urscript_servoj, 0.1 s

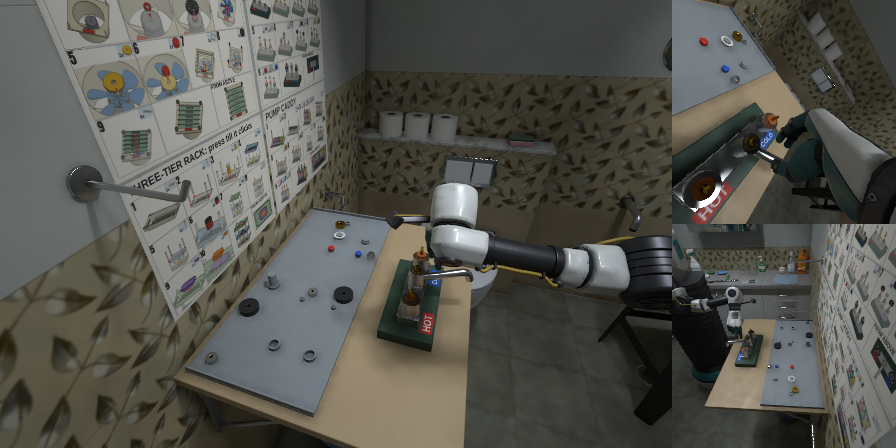R joints 16 30 84 -10 -103 77, 398 -534 145, -14 0 -99, -1 -100 0, 25, tips 16 27 125, 24 66 125, 6 66 125, -10 42 58, -22 41 53. Torso joints 412. Base. Camera 558 81 638, 9 -83 -55, -100 -8 -3
servoj([0.2803, 0.5211, 1.4612, -0.1679, -1.7918, 1.3393])
rq_move(189)
set_thumb([0.016, 0.027, 0.125])
set_index([0.024, 0.066, 0.125])
set_middle([0.006, 0.066, 0.125])
set_ring([-0.010, 0.042, 0.058])
set_little([-0.022, 0.041, 0.053])
set_torso([0.412])
set_base([0.000, 0.000, 0.0000])

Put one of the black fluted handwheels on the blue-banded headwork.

servoj([0.2907, 0.5364, 1.4901, -0.1550, -1.8311, 1.3251])
rq_move(183)
set_thumb([0.016, 0.026, 0.125])
set_index([0.024, 0.068, 0.125])
set_middle([0.006, 0.067, 0.125])
set_ring([-0.010, 0.041, 0.063])
set_little([-0.021, 0.040, 0.057])
set_base([0.000, 0.000, 0.0001])
